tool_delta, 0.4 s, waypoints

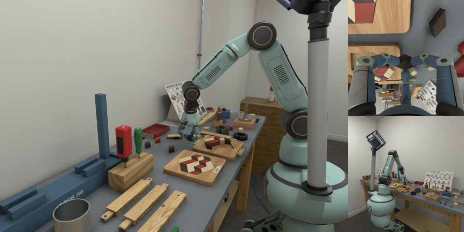R 92 415 1027, 6 97 25, -54 -18 82, 28, tips 0 -23 132, 17 10 132, -19 11 133. Base. Camera 487, 1 29 96, 100 -2 0

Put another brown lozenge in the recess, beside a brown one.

R448447502509490546485t500502499i498500499m503496498 B500500500
